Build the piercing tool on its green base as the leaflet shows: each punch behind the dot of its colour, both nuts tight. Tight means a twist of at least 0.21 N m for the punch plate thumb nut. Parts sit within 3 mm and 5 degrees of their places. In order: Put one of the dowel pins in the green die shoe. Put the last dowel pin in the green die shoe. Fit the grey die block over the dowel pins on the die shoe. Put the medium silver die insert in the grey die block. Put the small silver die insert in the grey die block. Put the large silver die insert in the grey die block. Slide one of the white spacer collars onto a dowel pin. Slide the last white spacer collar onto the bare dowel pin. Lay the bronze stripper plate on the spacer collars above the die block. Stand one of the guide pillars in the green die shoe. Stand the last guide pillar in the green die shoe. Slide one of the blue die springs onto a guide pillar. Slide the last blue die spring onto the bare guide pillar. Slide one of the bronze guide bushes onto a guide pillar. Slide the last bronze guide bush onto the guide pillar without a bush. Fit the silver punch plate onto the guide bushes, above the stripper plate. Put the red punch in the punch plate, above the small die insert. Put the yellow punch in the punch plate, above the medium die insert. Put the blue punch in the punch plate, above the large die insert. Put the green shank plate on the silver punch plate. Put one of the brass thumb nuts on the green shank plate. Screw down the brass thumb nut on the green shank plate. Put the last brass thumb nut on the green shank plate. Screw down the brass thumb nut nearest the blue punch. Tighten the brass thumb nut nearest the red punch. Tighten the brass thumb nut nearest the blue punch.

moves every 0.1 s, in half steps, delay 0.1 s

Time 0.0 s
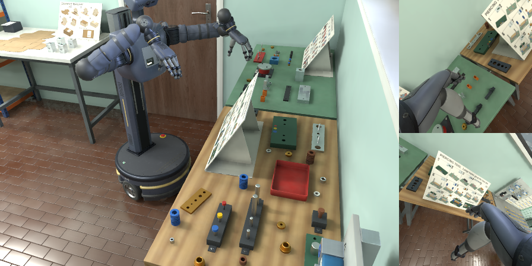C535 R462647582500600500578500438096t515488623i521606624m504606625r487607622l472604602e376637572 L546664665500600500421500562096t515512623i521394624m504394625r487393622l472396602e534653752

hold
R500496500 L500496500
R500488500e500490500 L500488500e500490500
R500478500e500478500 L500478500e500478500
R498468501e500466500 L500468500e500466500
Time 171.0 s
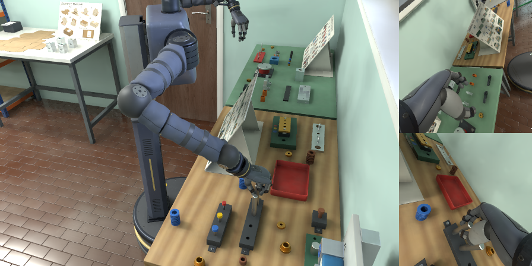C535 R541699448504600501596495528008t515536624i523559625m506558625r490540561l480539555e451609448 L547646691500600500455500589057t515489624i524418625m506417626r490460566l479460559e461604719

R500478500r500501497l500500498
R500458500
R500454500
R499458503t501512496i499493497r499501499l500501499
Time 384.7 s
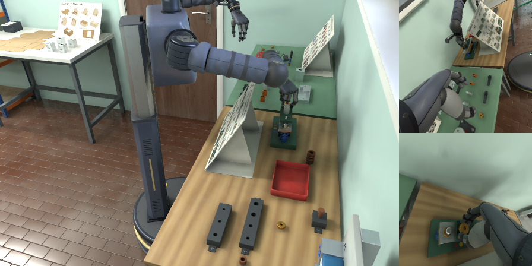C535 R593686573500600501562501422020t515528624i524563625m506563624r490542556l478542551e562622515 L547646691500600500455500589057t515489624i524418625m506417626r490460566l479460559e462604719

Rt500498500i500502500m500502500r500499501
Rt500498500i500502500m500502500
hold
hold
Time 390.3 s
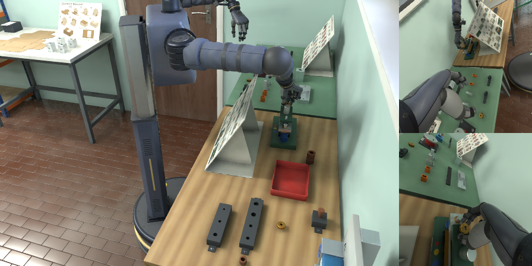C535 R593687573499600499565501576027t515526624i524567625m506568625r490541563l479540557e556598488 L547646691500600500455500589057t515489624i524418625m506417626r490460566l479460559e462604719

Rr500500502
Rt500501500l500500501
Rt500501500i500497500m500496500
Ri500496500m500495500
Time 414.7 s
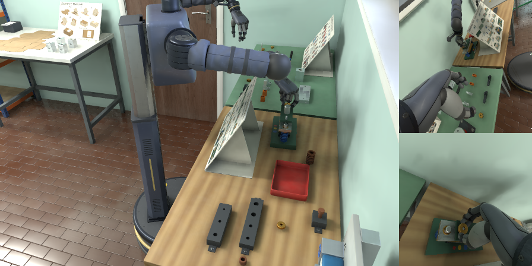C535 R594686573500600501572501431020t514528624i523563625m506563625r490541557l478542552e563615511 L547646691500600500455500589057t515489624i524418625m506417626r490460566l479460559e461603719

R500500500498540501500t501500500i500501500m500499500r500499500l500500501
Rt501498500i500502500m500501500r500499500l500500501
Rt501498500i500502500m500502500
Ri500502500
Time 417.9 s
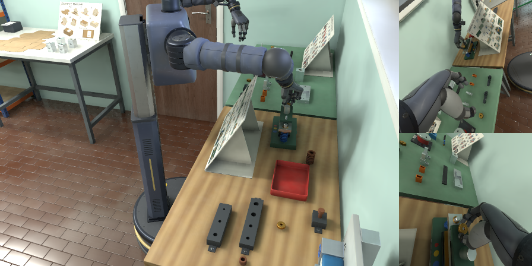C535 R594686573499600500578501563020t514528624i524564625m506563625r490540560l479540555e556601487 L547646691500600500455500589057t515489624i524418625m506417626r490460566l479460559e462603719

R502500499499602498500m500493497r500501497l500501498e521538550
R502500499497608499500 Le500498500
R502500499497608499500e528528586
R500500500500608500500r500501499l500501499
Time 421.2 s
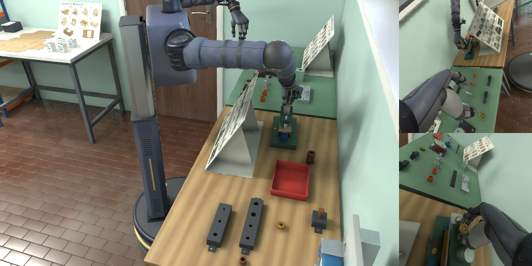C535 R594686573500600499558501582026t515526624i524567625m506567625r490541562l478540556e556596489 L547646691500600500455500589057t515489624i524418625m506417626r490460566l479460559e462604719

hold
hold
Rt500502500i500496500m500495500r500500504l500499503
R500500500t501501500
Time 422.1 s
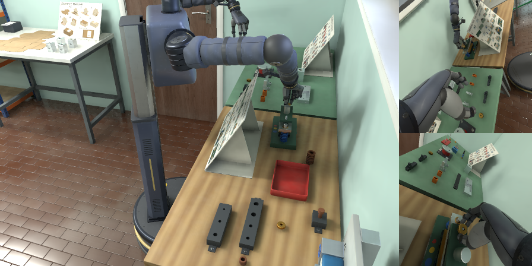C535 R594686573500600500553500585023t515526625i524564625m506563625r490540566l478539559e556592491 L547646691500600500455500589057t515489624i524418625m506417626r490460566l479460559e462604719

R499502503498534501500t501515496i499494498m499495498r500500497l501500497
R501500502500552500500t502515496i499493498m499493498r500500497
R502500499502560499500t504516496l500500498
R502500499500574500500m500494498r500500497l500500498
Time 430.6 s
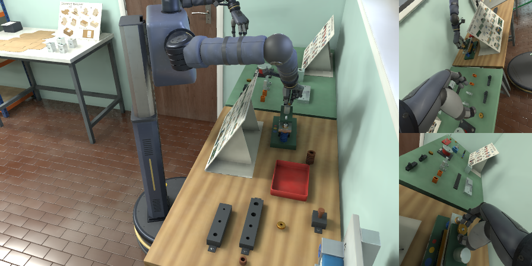C535 R594686573500600500553501585023t515525624i524563625m506563625r490540566l478539559e557592492 L547646691500600500455500589057t515489624i524418625m506417626r490460566l479460559e462604719

R498500501500514500500l501501497
R498500501500536500500t501516496i499492498m500493498r500500497l500500497
R500500500500552500500t502516496r500500497
R502500499500560500500r500500497l500500498
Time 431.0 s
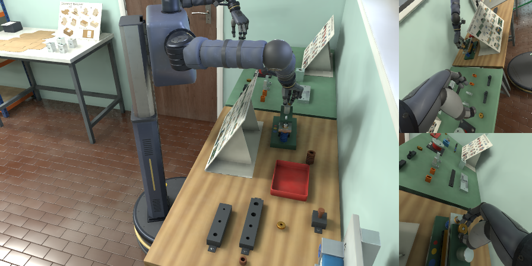C535 R594686573499600499567501574020t513528624i524563625m507563625r490540562l479540556e556596490 L547646691500600500455500589057t515489624i524418625m506417626r490460566l479460559e462604719

R502500499499576498500t504516496m499492497r500500497l500501498
R502500499499596498500e516544537
R503500501500606500500r500501497l500501498
R503500501500608500500e527528577
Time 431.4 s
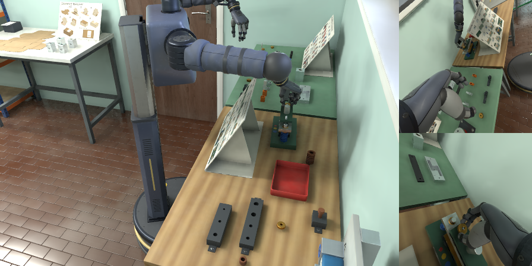C535 R594686573499600500598501521020t515528624i524563625m506562625r490540559l479541553e557606491 L547646691500600500455500589057t515489624i524418625m506417626r490460566l479460559e462604719

R502500499497608499500
R502500499497608499500m500494497r499501499l500501498e520528588
R502500499498610501500
R502500499498606501500
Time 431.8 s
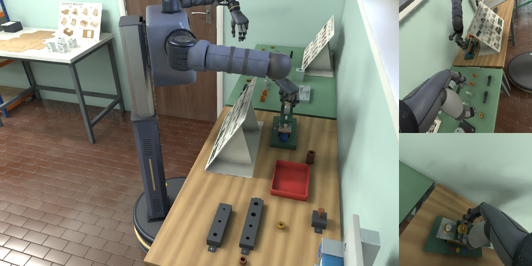C535 R594686572500600501582500443020t514527624i524563625m506562624r490541557l478542551e562613508 L547646691500600500455500589057t515489624i524418625m506417626r490460566l479460559e462604719

R500500500498572501500r500502499
R500500500498528501500
hold
hold
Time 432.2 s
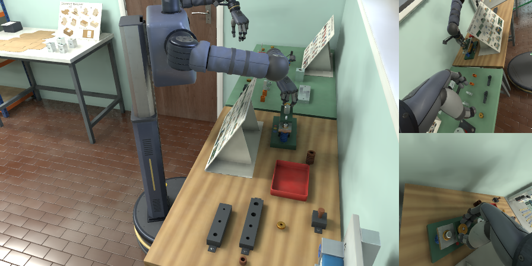C535 R594686573500600500551500414020t514527624i524563625m506562624r490543556l478542551e563619519 L547646691500600500455500589057t515489624i524418625m506417626r490460566l479460559e462604719

Rt503514496i499494498m500494498
Rt501506498i500498499m500498499
Rt500499500i500501500m500501500
Rt500498500i500502500m500502500
Rt500497500i500503500m500503500
Rt500497500i500504500m500504500
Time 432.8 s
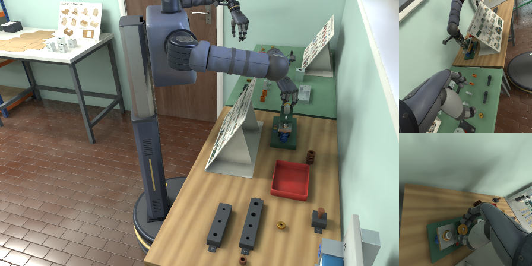C535 R594686572500600500551500414024t513525624i524564625m506564625r490543556l478542551e563619519 L547646691500600500455500589057t515489624i524418625m506417626r490460566l479460559e462604719

hold
Rt501499500i500503500m500503500r500499502l500499501
Rt501501500r500497503l500498504
Rt501501500m500502500r500498506l501498506
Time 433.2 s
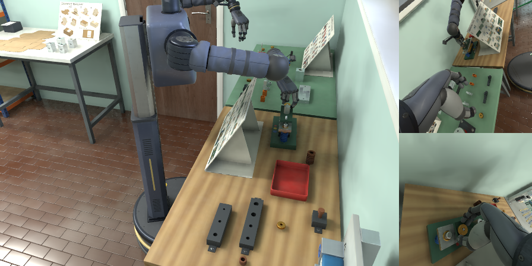C535 R594686572500600500551500414031t514523624i524568625m506568625r490542557l478541551e563619519 L547646691500600500455500589057t515489624i524418625m506417626r490460566l479460559e462604719

Rt501501500r500499504l500500504
Rr500500503l500500502
Ri500501500r500500502l500500502
R500498500r500500502e501492502
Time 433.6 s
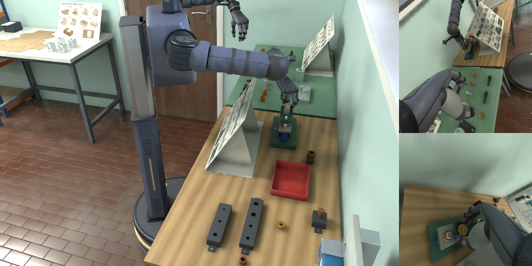C535 R594686572500600500551500414031t515524624i524569625m506570625r490540562l478540556e563619519 L547646691500600500455500589057t515489624i524418625m506417626r490460566l479460559e462604719

R500482500r500500502e503476503
R501462497t500497500i500503500m500504500r500500502l501500502e506456498
R504450473t500495500i500505500m500505500r500500502e503448472
R508450442500498500500r500500502e498438444
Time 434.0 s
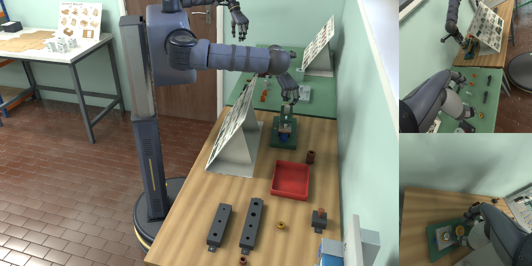C535 R594681572500600500551500414034t515522624i524571625m506572625r490540565l478540558e564614519 L547646691500600500455500589057t515489624i524418625m506417626r490460566l479460559e462604719

R512466416500496500500l500499501e490446425
R513488399500496500500e482468413
R511502393501494502500
R507510393501494502500
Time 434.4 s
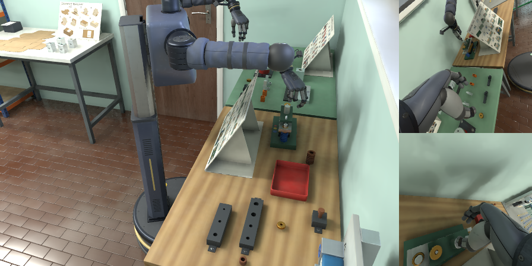C535 R597675553500600500554500416041t515519624i524575625m506575625r490540566l478539560e562603504 L547646691500600500455500589057t515489624i524418625m506417626r490460566l479460559e462604719

R503512394500496500500
R499516395499496498500e458496417
R497518396500494500500e452504419
R495518394500494500500
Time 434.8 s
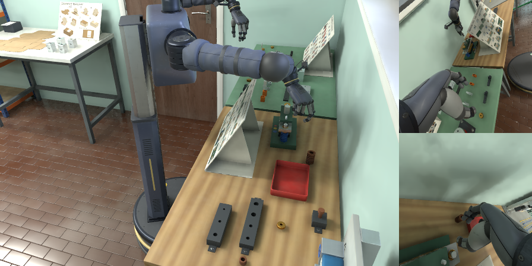C535 R597678529500600500557500418041t515519624i524575625m506575625r490540566l478539560e553603483 L547646691500600500455500589057t515489624i524418625m506417626r490460566l479460559e462604719

R490520394500496500500
R487518395498496501500
R485518396498494501500
R481518399499494498500
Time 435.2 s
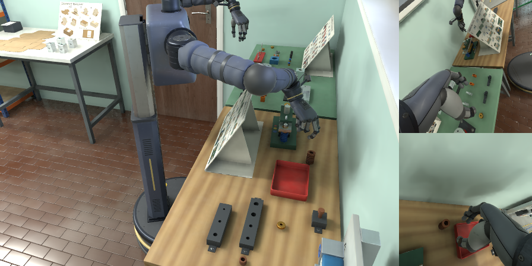C535 R596682509499600500560500420041t515519624i524575625m506575625r490540566l478539560e540604466 L547646691500600500455500589057t515489624i524418625m506417626r490460566l479460559e461603719

R475518399499496498500
R473518397500496500500
R469518399500494500500
R466518402500494500500
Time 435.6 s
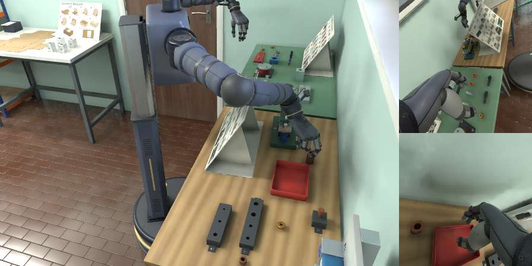C535 R590687483500600500564500423041t515519624i524575625m506575625r490540566l478539560e522606453 L547646691500600500455500589057t515489624i524418625m506417626r490460566l479460559e461603719

R462518403500494500500
R457518402500496500500
R454518406500496500500
R452516406499494498500e417504483
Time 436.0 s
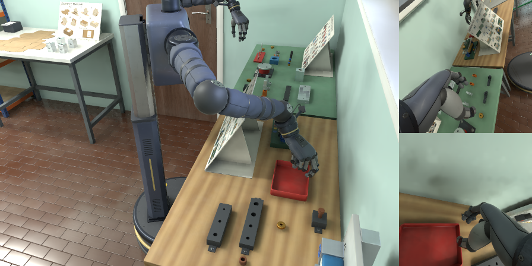C535 R581691462499600500567500426041t515519624i524575625m506575625r490540566l478539560e503606445 L547646691500600500455500589057t515489624i524418625m506417626r490460566l479460559e461603719

R449518407e417504490
R447518410500496500500e420504495
R446516412500494500500e423502498
R442520414500494500500
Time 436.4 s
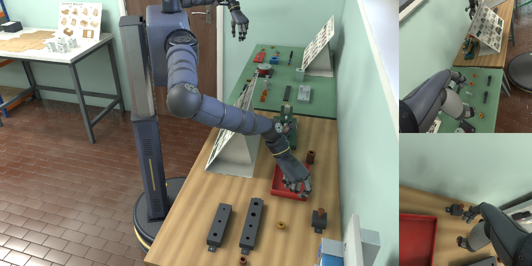C535 R570695442500600500570500428041t515519624i524575625m506575625r490540566l478539560e486607442 L547646691500600500455500589057t515489624i524418625m506417626r490460566l479460559e462604719

R448534426
R460550442500498500500
R476550466
R491542486
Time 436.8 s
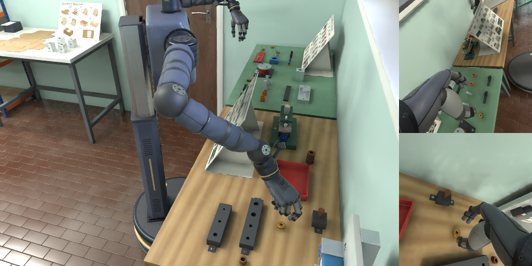C535 R559703427499600500572501430041t515519624i524575625m506575625r490540566l478539560e477607442 L547646691500600500455500589057t515489624i524418625m506417626r490460566l479460559e462604719

R499526496e527496498
Re516492499
hold
R501500502
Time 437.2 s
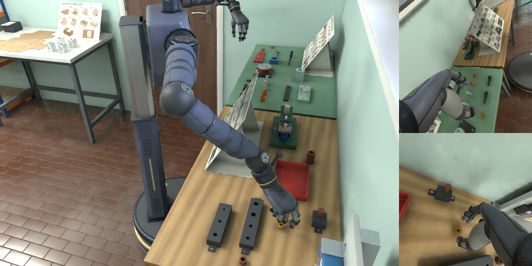C535 R559708426499600500572501430041t515519624i524575625m506575625r490540566l478539560e481606442 L548646691500600500455500589057t515489624i524418625m506417626r490460566l479460559e462604719

hold
hold
hold
R500516500
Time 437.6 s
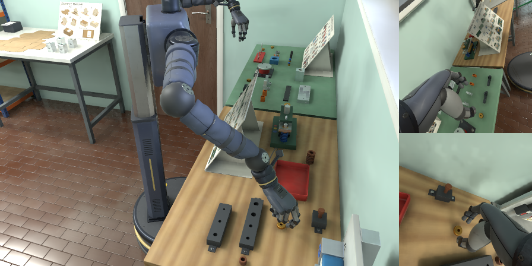C535 R559708426500600500572500430041t515519624i524575625m506575625r490540566l478539560e481606442 L547646691500600500455500589057t515489624i524418625m506417626r490460566l479460559e462604719

R501532502499500498500e533498498
R503534501e538498500
R502530499e530502503
R500516500
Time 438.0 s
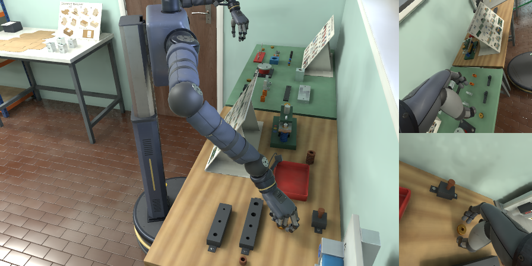C535 R559714426500600500572500430041t515519624i524575625m506575625r490540566l478539560e487606442 L547646691500600500455500589057t515489624i524418625m506417626r490460566l479460559e462604719

R498504501
hold
Rt500504500i500497500m500497500
Rt500505500i500496500m500496500
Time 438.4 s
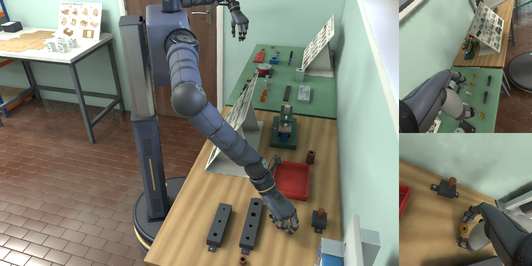C535 R559715426500600500572500430041t515519624i524575625m506575625r490540566l478539560e489606442 L547646691500600500455500589057t515489624i524418625m506417626r490460566l479460559e462604719

hold
Rt500504500i500496500m500496500
Rt500503500i500496500m500496500
Rt500503500
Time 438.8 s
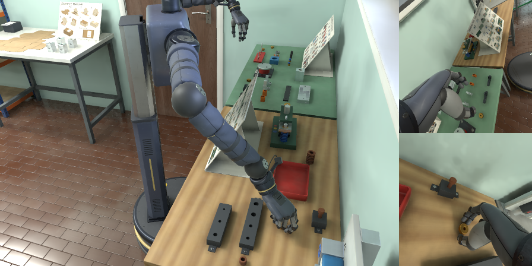C535 R559715426500600500572500430030t515524624i524570625m506569625r490540566l478539560e489606442 L547646691500600500455500589057t515489624i524418625m506417626r490460566l479460559e462604719

Rt500503500i500496500m500496500
Rt500504500m500496500
Rt500504500i500496500
Rt500499500i500496500m500501500
hold
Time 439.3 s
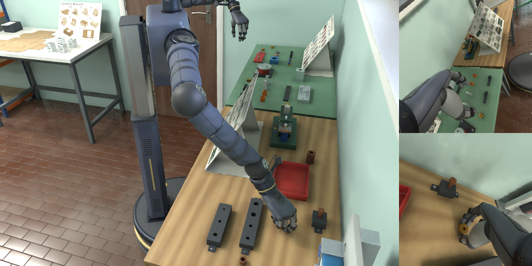C535 R559715426500600500572500430023t515527625i524565625m506566625r490540566l478539560e489606442 L547646691500600500455500589057t515489624i524418625m506417626r490460566l479460559e462604719

Rt501506499i499500500m500498500r500500499
Rt501513497i499499499m500495499r500500497l501500497
Rt501511498
Rt500507498r500500497
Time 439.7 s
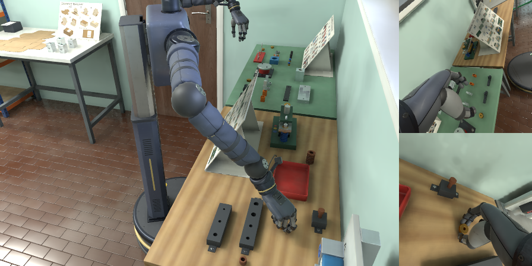C535 R559715426500600500572500430022t515528624i524565625m506566625r490540565l479539559e489606442 L547646691500600500455500589057t515489624i524418625m506417626r490460566l479460559e462604719

Rt500507498i499496499r500500497l501500497
Rt500509498m500494498
Rr500500497
Ri500496499r500500497l500500498
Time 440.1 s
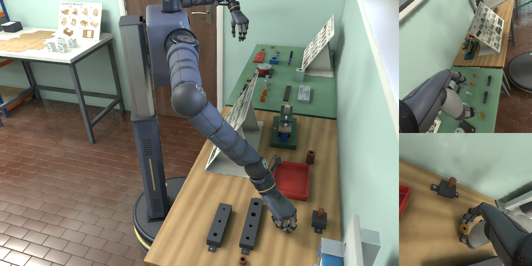C535 R559715426500600500572500430021t515529624i523565625m506566625r490540561l479539555e489606442 L547646691500600500455500589057t515489624i524418625m506417626r490460566l479460559e462604719

R500498500t500510498l500500498
R500482500r500501497l500501498
R500466500t501511497i499496499
R500462500m499494498l500501499
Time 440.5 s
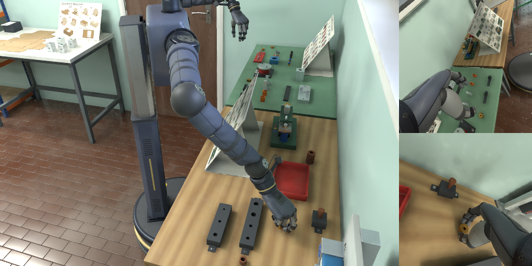C535 R559714426500600500572500430021t515529624i524564625m507566625r490540558l479539553e487606442 L547646691500600500455500589057t515489624i524418625m506417626r490460566l479460559e462604719

R500468500i499495499r499501499l500501499
R500480500m500493497
Rt500511497m500493497r500501499l500501499
Rr500502499l500501499
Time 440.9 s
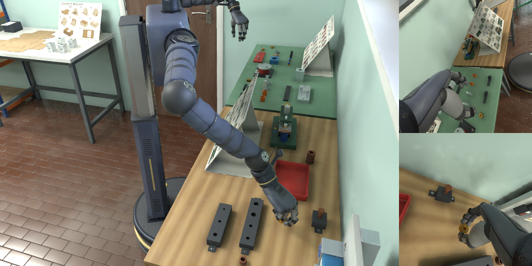C535 R559707426500600500572499430021t515529624i524564625m506566625r490541557l478541552e482604442 L547646691500600500455500589057t515489624i524418625m506417626r490460566l479460559e462604719

hold
R498496501t500513497
R499480504500498500500t500513496
R502462514500494500500m500493497
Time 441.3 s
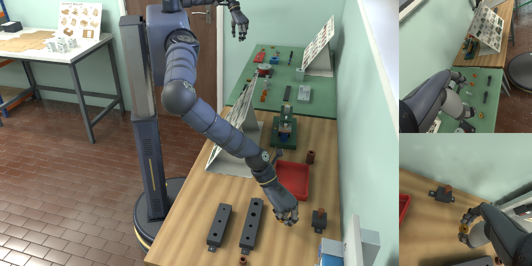C535 R559707426500600500572500430021t515529624i524564625m506565625r490543556l478542551e482604442 L547646691500600500455500589057t515489624i524418625m506417626r490460566l479460559e462604719

R508458537500482500500
R513462559500472500500
R517472572500468500500
R519478578500466500500
